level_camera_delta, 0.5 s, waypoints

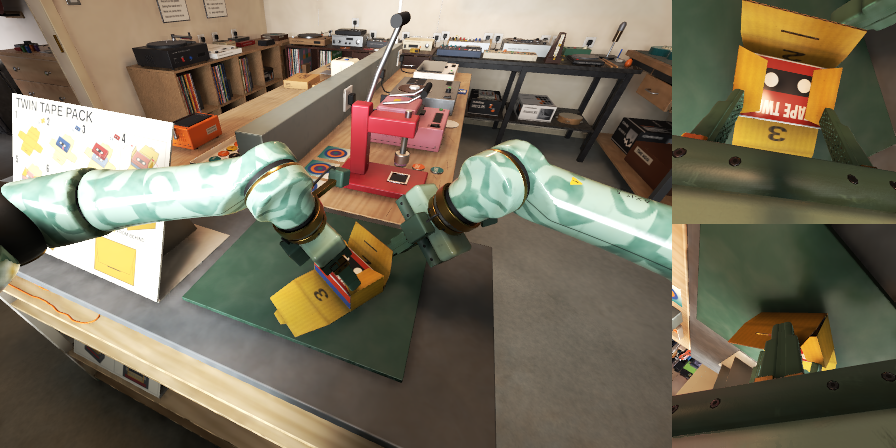R 94 347 359, -48 83 29, 39 49 -78, 0. L 1 362 339, 35 91 23, 56 0 -83, 83. Base. Camera 425, 0 63 78, 100 0 0

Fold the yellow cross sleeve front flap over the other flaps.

R479508477521504502501 L501503501499500500500 B500500500
